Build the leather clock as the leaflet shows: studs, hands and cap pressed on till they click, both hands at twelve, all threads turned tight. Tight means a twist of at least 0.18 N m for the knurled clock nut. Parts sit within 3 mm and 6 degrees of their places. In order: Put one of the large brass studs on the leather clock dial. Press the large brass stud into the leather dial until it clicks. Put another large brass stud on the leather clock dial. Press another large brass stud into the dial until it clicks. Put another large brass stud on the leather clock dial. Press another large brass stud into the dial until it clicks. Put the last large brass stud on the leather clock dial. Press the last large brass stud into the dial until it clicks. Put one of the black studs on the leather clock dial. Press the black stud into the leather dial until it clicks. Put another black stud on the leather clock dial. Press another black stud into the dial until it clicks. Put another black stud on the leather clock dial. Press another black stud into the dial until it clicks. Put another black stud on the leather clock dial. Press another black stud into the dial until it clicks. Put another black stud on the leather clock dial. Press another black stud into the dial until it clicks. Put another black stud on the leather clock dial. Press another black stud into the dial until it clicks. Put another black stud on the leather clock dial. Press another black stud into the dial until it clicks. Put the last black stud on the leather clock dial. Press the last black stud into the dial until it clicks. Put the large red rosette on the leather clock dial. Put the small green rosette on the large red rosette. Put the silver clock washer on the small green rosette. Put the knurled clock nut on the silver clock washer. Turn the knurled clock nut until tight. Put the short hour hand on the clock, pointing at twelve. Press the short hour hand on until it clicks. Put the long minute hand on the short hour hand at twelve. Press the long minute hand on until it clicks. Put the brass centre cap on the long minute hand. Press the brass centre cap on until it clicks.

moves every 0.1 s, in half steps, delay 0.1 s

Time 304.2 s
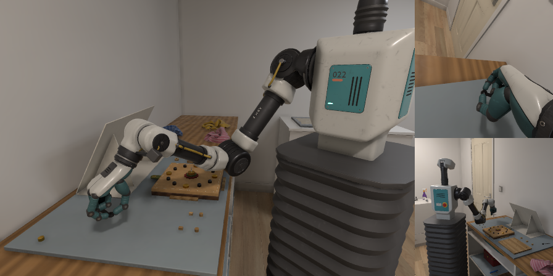C517 R440587370499600499428499430003t518533607i518559608m506544568r490541560l479540555e521569425

R504496493500446500500t500503498i501495498m500500498r500501499
R506496495500452500500r500501498l500501498
R505496496498462499500m500500498
R504494498498472499500
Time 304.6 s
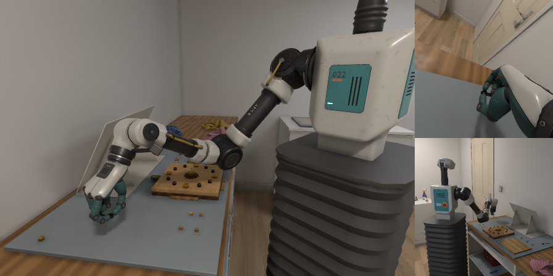C517 R440587369500600499457499410003t517533607i518559608m507544566r490542558l478541553e515565429

R504496498500480500500
R504496498499488502500
hold
hold
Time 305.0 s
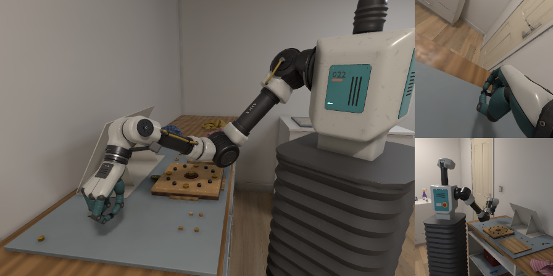C517 R440587369500600498468498405003t517533607i518559608m507544565r490542558l478541553e512563430

hold
B498499499
B490498497
B480495493
B469492489
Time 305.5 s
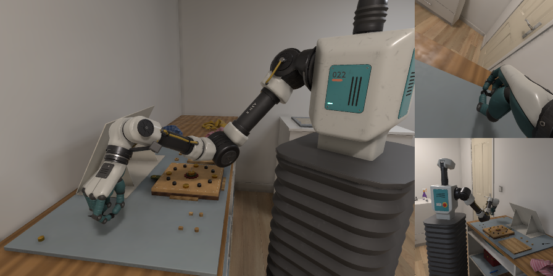C517 R440588370500600498468498405003t517533607i518559608m507544565r490542558l478541553e513563432

B459490485
B451488483
B445487480
B442486479
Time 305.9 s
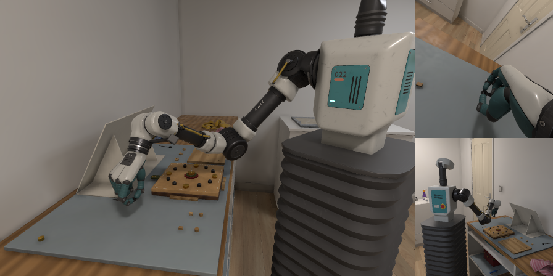C517 R450587391500600498464498407003t517533607i518559608m507544565r490542558l478541553e525563450

B439486478
B439486478
R501496498 B441486479
B445486480
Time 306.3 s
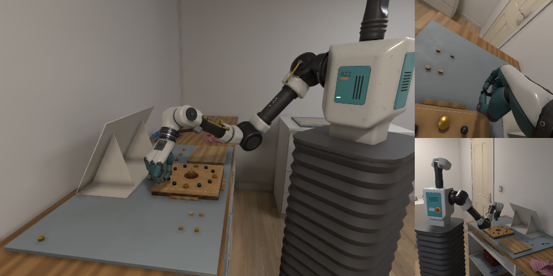C517 R465587421499600498458498409003t517533607i518559608m507544565r490542558l478541553e543563475

B451488482
B458490485
B468492489
B479495492
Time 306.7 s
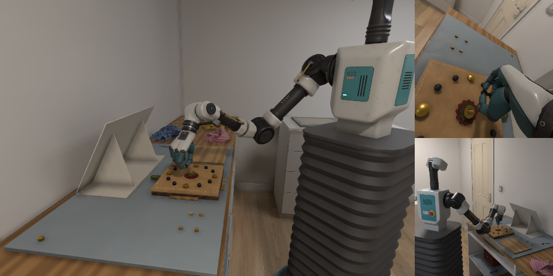C517 R480587447499600498453498412003t517533607i518559608m507544565r490542558l478541553e560563495

B489497495
hold
hold
hold
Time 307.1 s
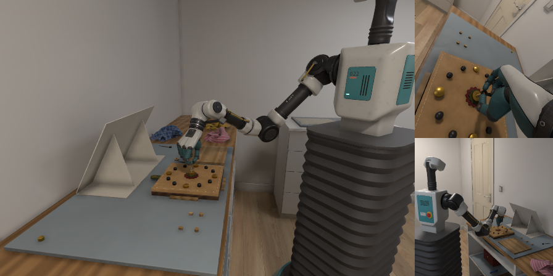C517 R484587453499600498452498413003t517533607i518559608m507544565r490542558l478541553e565563500

hold
hold
hold
hold
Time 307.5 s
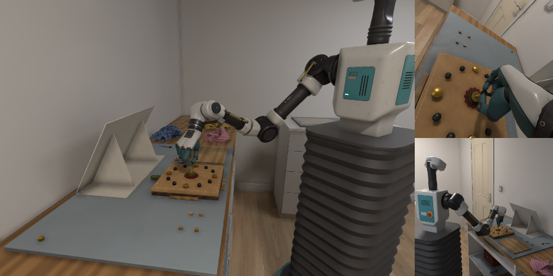C517 R483587453499600498452498413003t517533607i518559608m507544565r490542558l478541553e565563501

hold
hold
R502500497
R503502495
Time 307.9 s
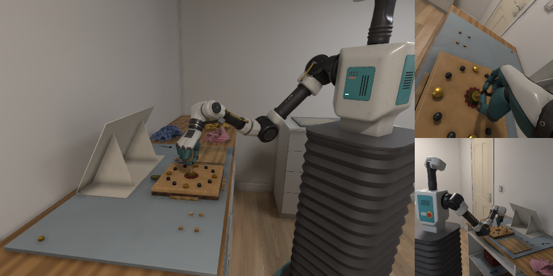C517 R484587453499600498452498413003t517533607i518559608m507544565r490542558l478541553e565563501

R505504496
R504506498
R503504499
hold
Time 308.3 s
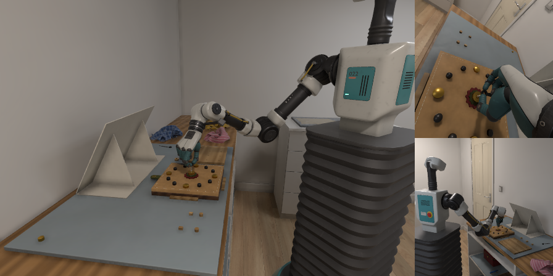C517 R484589453499600498452498413003t517533607i518559608m507544565r490542558l478541553e566563500

hold
R502504501500502500500
R503514502500506500500
R503520502
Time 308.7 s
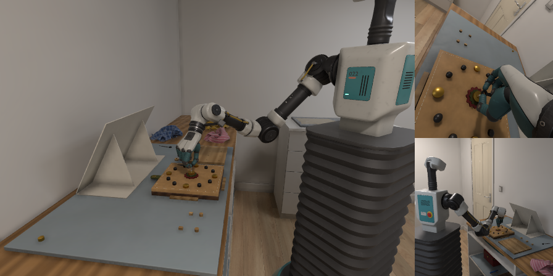C517 R484590453499600498451498413003t517533607i518559608m507544565r490542558l478541553e566563500

R503520499
R503516499
R503514499
R503506499
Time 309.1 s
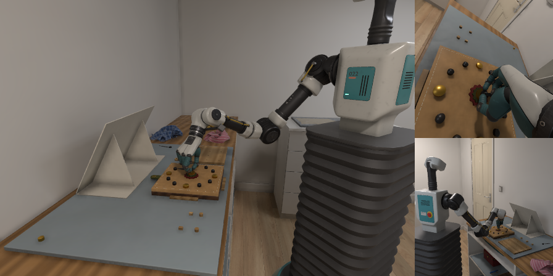C517 R484594453500600498449498414003t517533607i518559608m507544565r490542558l478541553e567565500

hold
hold
Rt500501500i500497499
Rt500499500i500499500
Rt500498500i500502500
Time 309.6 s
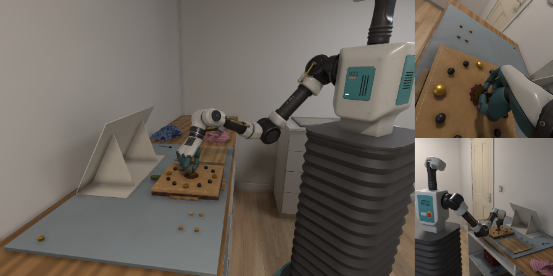C517 R484595453499600498449498414003t517533606i518559608m507544565r490542558l478541553e568565500

Rt500495501i500505500
Rt500496500
Ri499504500m500500501r500500501l500500501
Rt500500499m500499505r500499504l500499504
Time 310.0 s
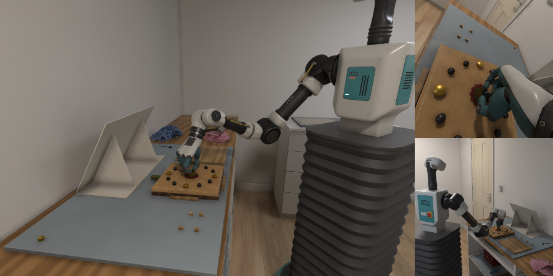C517 R484595453500600498449498414009t517529607i518563608m507544565r490542558l478541553e568565500

Rm500500506l500499503
Rt500501500m500500506r500500504l500500503
Rm500500505r500500502l500500502
R500492500r500500502
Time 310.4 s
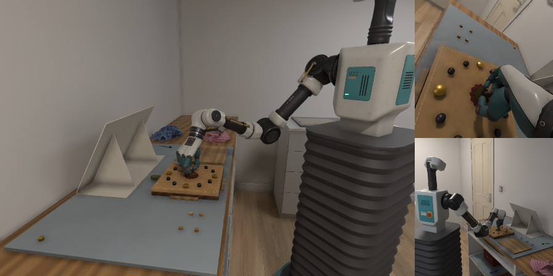C517 R484595453499600498449498414010t517529606i517565608m507544571r490541562l478540556e568565500

R498484503503500499500r500500502
R498480506504512498500r500500502l501500501
R501486503503534499500
R504494501501562498500r500499501
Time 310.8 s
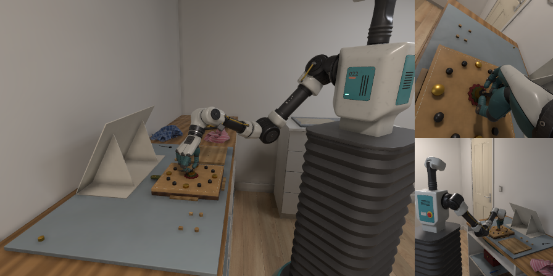C517 R483593454500600500447500415010t517529607i517565608m507543574r490542564l478540558e567564500

R507498500500588500500r500499501l500499501
R507496500502608501500
R507496500502616501500
R506496499502618501500l500500501
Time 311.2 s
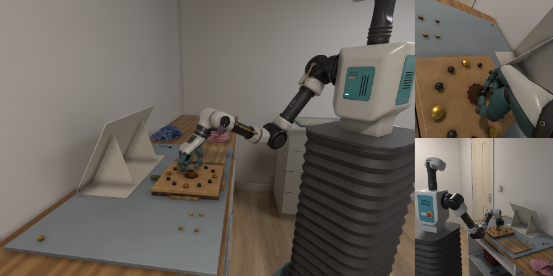C517 R483593454501600500416500445010t517529607i517565608m507543574r490541566l479540559e575570492

R504498498502618501500
R504498498503618499500
R505496496503616499500
R505494496502604501500t500505500i501494500
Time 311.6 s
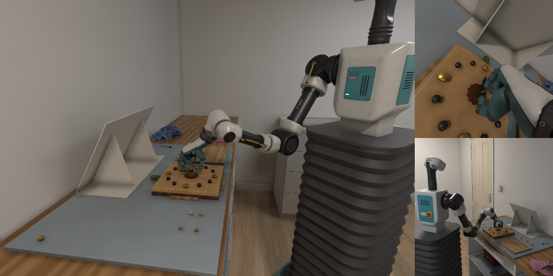C517 R484593454501600499405501530010t517529607i517565608m507543574r490541566l478539560e579570474

R505494496502582501500
R506496499503556499500
Rt500502500i500496500
R503496499500508500500
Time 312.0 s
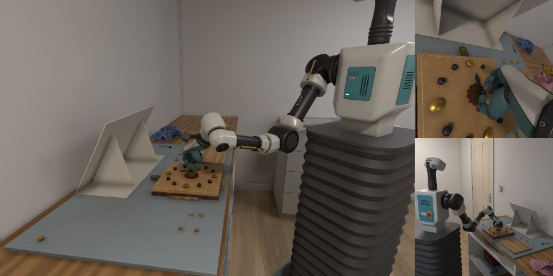C517 R485593454500600500437500578003t517533607i518559608m507543574r490541566l478540560e573563463

Rt500498499i500499499
Rt501501499i501496498m500500499r500500499l501500499
Rt500503500i500499500m500500501r500500501l501500500
R503500499t500501500i500498500m499500500r500499500
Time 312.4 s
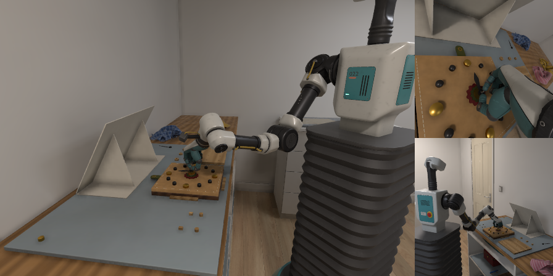C517 R485593454500600500440500580002t518533606i519557608m507543574r490541566l478539560e573563463

R503506499t500502498i501497498m500500499r500500499l500500499
R503510499t500503497i501494496m500500497r500500497l500500497
Rt500502500i500501500m500500501r500500501l500499500
Rt500501502i499503502l500500501
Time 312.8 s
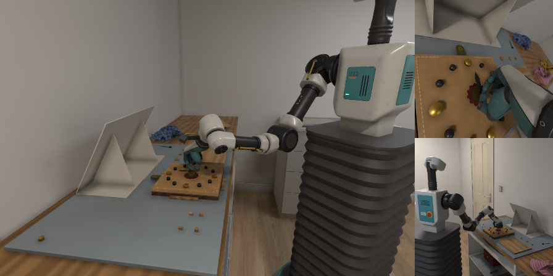C517 R484594454500600500440500580000t518537605i519554606m506543573r490540565l479540558e573563463

Rt500500501i500501501m500500502r500500502l500500502
Rt500502500i500498500m500500498r500501498l500500499
Rt501504498i501495498m500500497r500500497l501500497
R503500499500496500500m500500497r500500497
